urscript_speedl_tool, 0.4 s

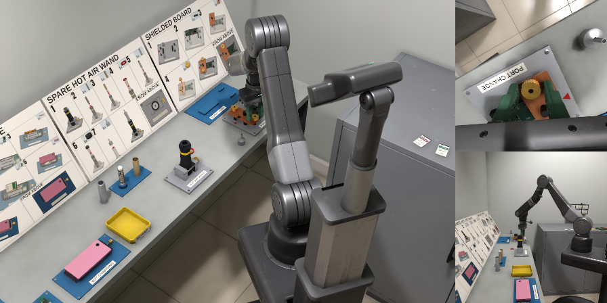R 100 1340 1587, 0 100 0, -87 0 -50, 34. Base. Camera 1385, 0 69 72, 100 -1 0

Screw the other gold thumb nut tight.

speedl(in_tool([0.000, 0.000, 0.002, 0.00, 0.01, -2.11]), a=5)
rq_move(177)
set_base([0.000, 0.000, 0.000])
